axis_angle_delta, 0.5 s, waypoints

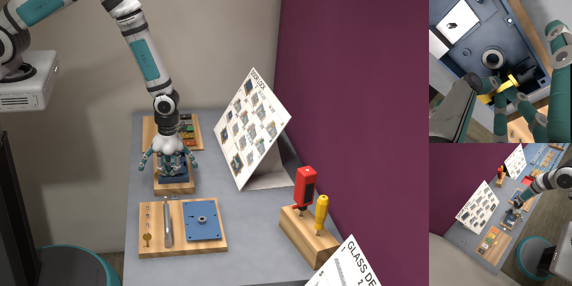R 515 -125 877, -1 0 -100, -3 -100 0, 6, tips 0 -12 146, 89 -29 145, 6 8 146, -6 9 146, -89 -29 145. Base. Camera 452 -1350 1713, 15 85 -51, 99 -16 2

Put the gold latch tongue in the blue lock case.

position: 0.0 0.0 -0.1; rotation: 0.23 0.92 0.31 0.1; gripper: 0.0; thumb: 0.0 0.1 0.0; index: 0.0 0.0 0.0; middle: 0.0 -0.1 0.0; ring: 0.0 -0.1 0.0; little: 0.0 0.0 0.0
base: 0.0 0.0 0.0
